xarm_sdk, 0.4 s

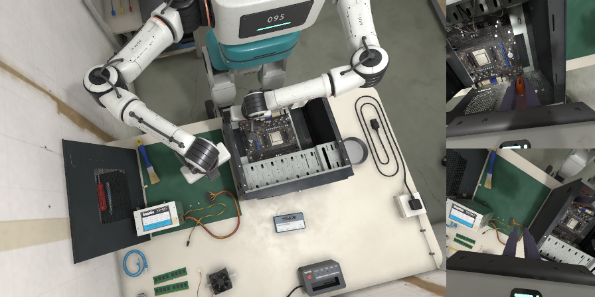R 485 -281 983, 0 0 -100, -34 94 0, 16. L 301 -105 851, -18 0 -98, -11 -99 2, 20. Base. Camera 609 -260 1802, -22 5 -97, 25 97 -1
right.set_servo_cartesian([484.7, -281.4, 982.7, 179.9, 0.1, -160.3])
right.set_gripper_position(104)
left.set_servo_cartesian([301.2, -104.7, 851.0, 178.8, 10.5, -6.5])
left.set_gripper_position(134)
base.move(0.0, 0.0, 0.0)

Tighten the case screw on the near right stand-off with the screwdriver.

left.set_servo_cartesian([300.9, -104.9, 854.0, 178.7, 10.5, -6.6])
left.set_gripper_position(0)
base.move(0.0, -0.1, 0.0)
